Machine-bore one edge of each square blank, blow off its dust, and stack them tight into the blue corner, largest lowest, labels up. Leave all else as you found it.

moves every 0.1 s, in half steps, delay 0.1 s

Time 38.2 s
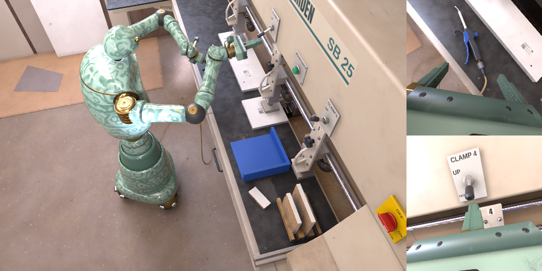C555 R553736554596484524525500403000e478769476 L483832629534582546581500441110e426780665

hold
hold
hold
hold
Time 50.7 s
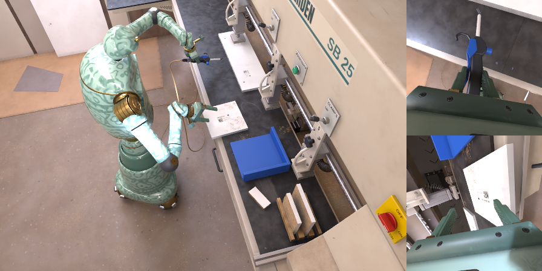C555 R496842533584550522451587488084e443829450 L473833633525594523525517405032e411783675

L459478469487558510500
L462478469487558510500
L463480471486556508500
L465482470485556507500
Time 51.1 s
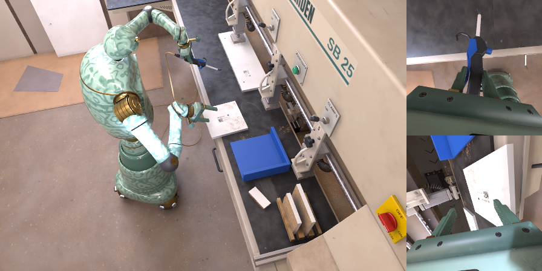C555 R496842533584550522451587488084e443829450 L466829628524597506487509401032e406783678

L466482472486558504500
L466484472488558503500
L467486474487558501500
L469486472485556498500
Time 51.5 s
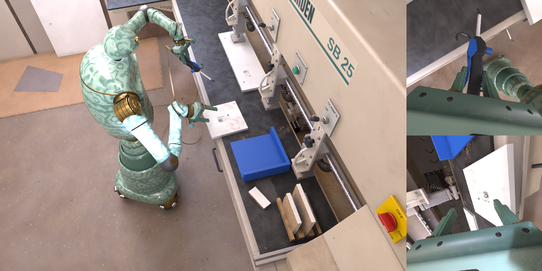C555 R496842533584550522451587488084e443829450 L459826622520597487448499415032e399784680

L469484472483556496500
L472486470484554493500
L492492453490534495500
L512496433496514498500
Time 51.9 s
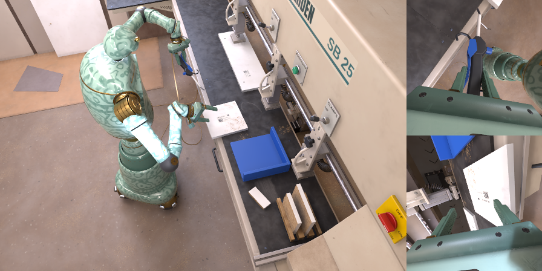C555 R496842533584550522452587488084e443829450 L453823614514594468418493443032e396786681

L523498424
L526498425
L525496423
L524496426
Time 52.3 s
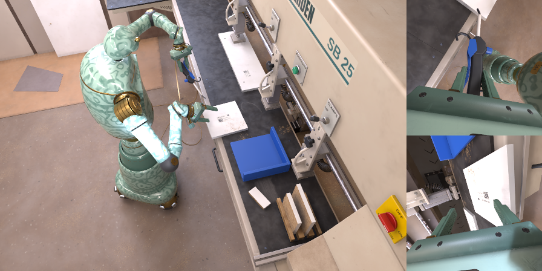C555 R496842533584550522451587488084e443830450 L459823598513594469418493444032e412788674

L525496423
L527498426
L538498441
L553498460
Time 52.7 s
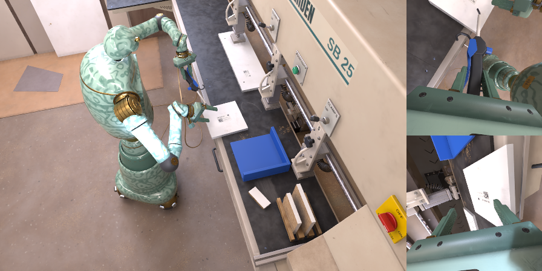C555 R496842533584550522451587488084e443830450 L465823583513594469418493444032e426789664

L565498487
L568498514
L545498545
L516498568
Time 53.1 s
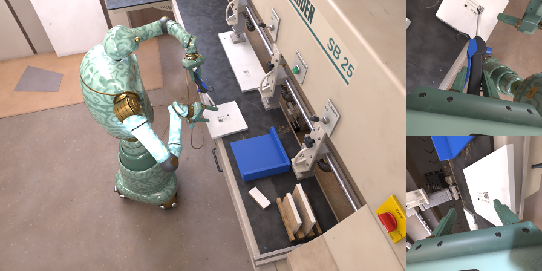C555 R496843533584550522451587488084e443830450 L477823583513594468418493444032e430789659

L490498579
L479498579
L475498577
L476498574
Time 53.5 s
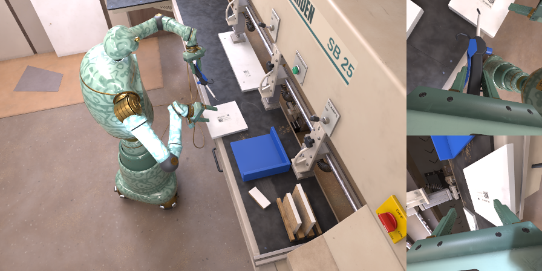C555 R496842533584550522451587488084e443829450 L475823599514594468418493444032e421790667

L474498575
L475498577
L475500577
L478498570
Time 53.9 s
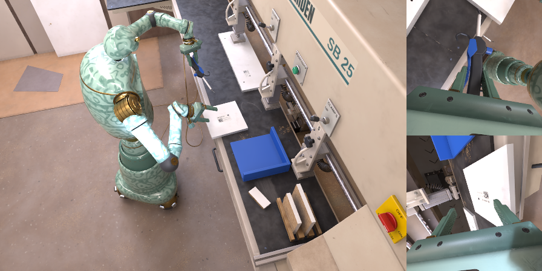C555 R496842533584550522451587488084e443829450 L470823617514594468418493444032e405789677

L485498545
hold
L498498501
hold
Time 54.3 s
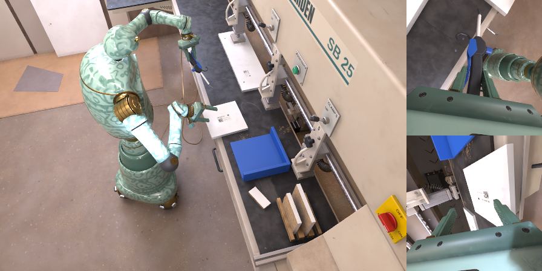C555 R496842533584550522451587488084e443829450 L468823623514594468418493444032e401788679

hold
hold
hold
hold
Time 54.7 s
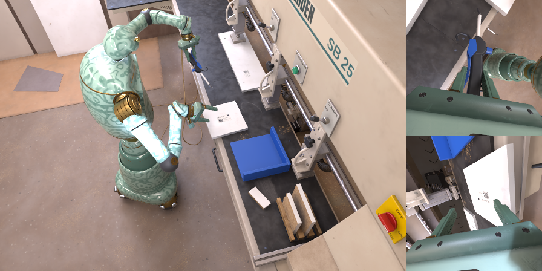C555 R496842533584550522451587488084e443829450 L468823623514594468418493444032e401788679

hold
hold
hold
hold
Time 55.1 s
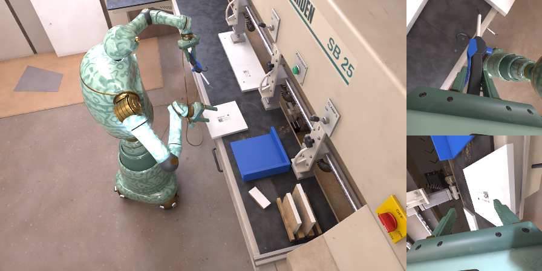C555 R496842533584550522451587488084e443829450 L468823623514594468418493444032e401788679

hold
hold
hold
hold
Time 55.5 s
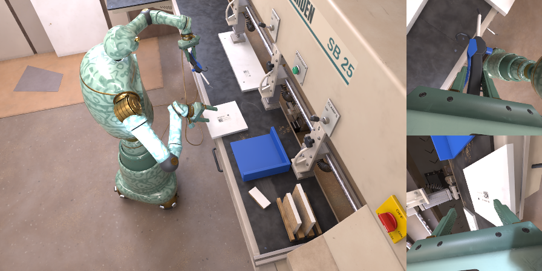C555 R496842533584550522451587488084e443829450 L468823623514594468418493444032e401788679

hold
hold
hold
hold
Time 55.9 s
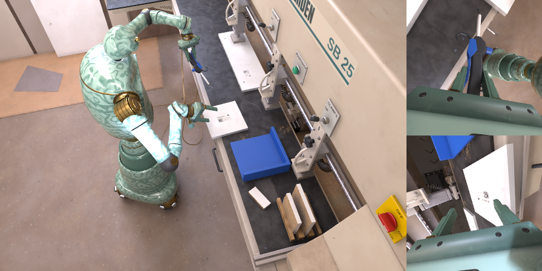C555 R496842533584550522451587488084e443829450 L468823623514594468418493444032e401788679

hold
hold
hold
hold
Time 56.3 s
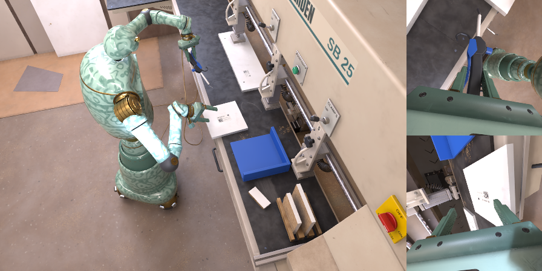C555 R496842533584550522451587488084e443829450 L468823623514594468418493444032e401788679

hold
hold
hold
R472506496503500486494 L511506514508478497500
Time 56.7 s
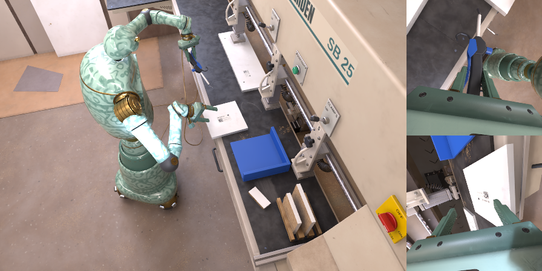C555 R496842533584550522451587488084e443829450 L468823623514594468418493444032e401788679

R444514493505500471482 L525514529515456493500
R438526492508498464500 L529518536515448490500
R451538493508496464496 L528518537514446489500
R466552495508494464500e469504481 L531518538513444490500
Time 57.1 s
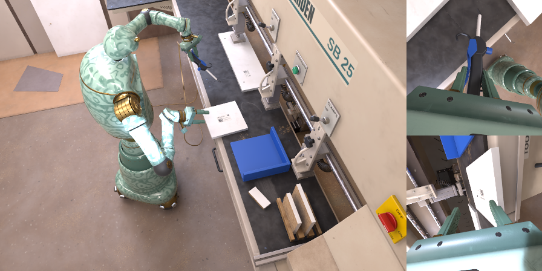C555 R486848532592529525472596493062e434832446 L473827629527595485442504419032e400789679

R475556494509494466500e476506492 L532518536511444488500
R482558494511494465500e479512501 L534520535510446486500
R489554497511494469493 L533522534509446485500
R513534506508496479500 L533522534509444485500
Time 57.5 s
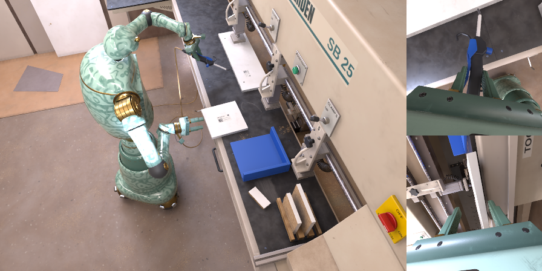C555 R482859531596507529494600498054e430834445 L480831636537593502475513404032e402790679

R542512514502498492477 L535524533508444483500
R557500516 L536528532508442483500
R552498515 L534530528506442482500e536514478
R531498509 L530528526506442482500e537514477
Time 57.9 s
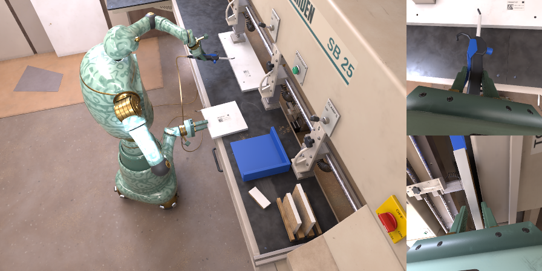C555 R490862534595500530500600500032e432836449 L487837643542587524518519403032e407793676

R511498503501500502468 L527526521506442482500e540516473
L524528516506442482500
L520524513506446482500
L511516507503466489500
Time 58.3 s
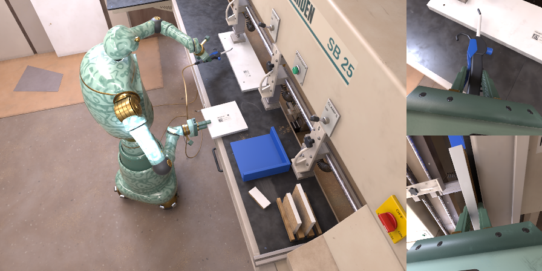C555 R493862534595501530499600500018e434835450 L494844648537580547562516423032e417797668

L503504501500486496500
hold
hold
hold
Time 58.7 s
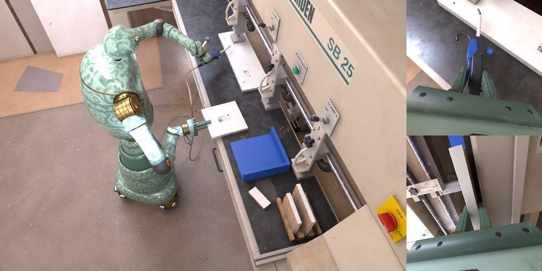C555 R493862534595501530499600500018e434835450 L494844648536580549567515427032e418798667

R498472489 L505508504503476493500
R497452473499502498500 L510518508505452485500
R509452443500504496500e501462452 L510522505506442482500
R516468417500506493500e497452443 L507520503506442482500
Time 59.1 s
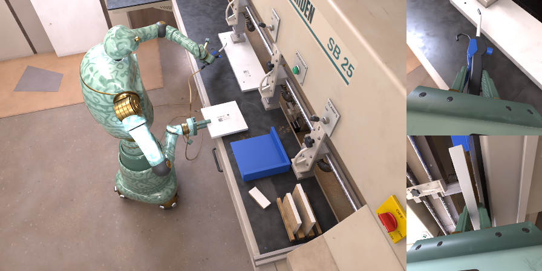C555 R493856529596503529497600499018e434831444 L496848649527576559585510448032e424801661

R522478404500506493500e493446440 L504516502506442482500
R522484404501506494500e488444444 L503516501507444484500
R522486404e489440448 L502522499506456487500
R523486405 L499532498504472491500
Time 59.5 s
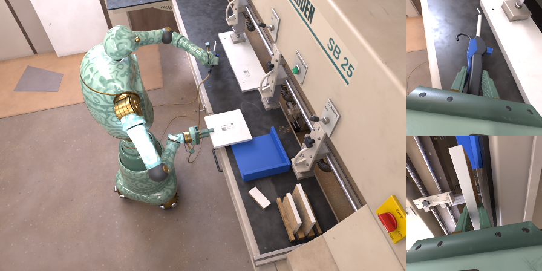C555 R498853511597502526498600500018e433822434 L497851650511572569598502482032e430803653

R522488404501502494500 L497542499501486494500
R522488404502504496500 L498544501
R521492405 L500528500
R523490405 L498510501500500500540
